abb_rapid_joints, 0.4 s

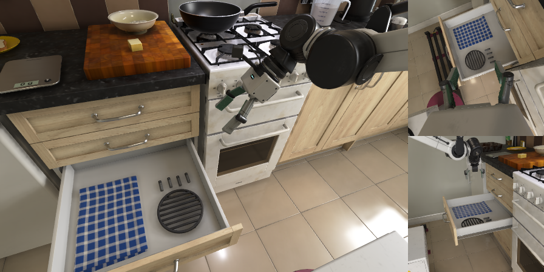R joints 83 8 119 36 79 106, 239 -549 909, 60 -13 -79, -22 -98 0, 86. Torso joints 91. Camera 451 -163 1258, -27 -67 -69, -94 35 3
MoveAbsJ [83.2,7.8,119.4,36.0,78.5,105.6], vmax, fine, tool0;
g_MoveTo 86.0;
Set_torso [91.3];

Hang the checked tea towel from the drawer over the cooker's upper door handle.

MoveAbsJ [72.3,17.4,127.0,32.6,74.9,112.4], vmax, fine, tool0;
